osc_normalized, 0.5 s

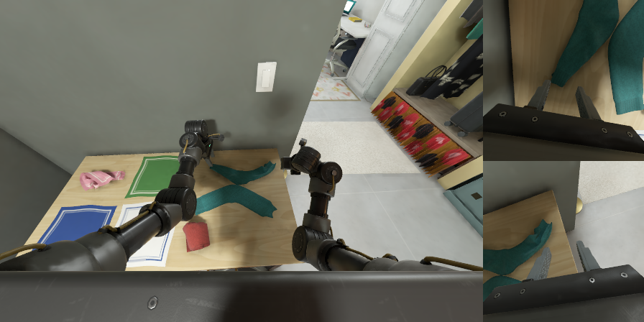R 568 -222 904, 50 -2 -86, -4 -100 0, 50. L 637 154 865, 1 -15 -99, -100 7 -2, 50. Base. Head 0 52. Camera 126 0 1511, 61 0 -79, 0 -100 0

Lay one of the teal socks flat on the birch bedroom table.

[0.000, 0.000, 0.000, 0.000, 0.000, 0.000, 0.10, -0.030, -0.301, -0.046, 0.208, -0.009, -0.303, 0.09, 0.000, 0.000, 0.000, 0.000, 0.000]
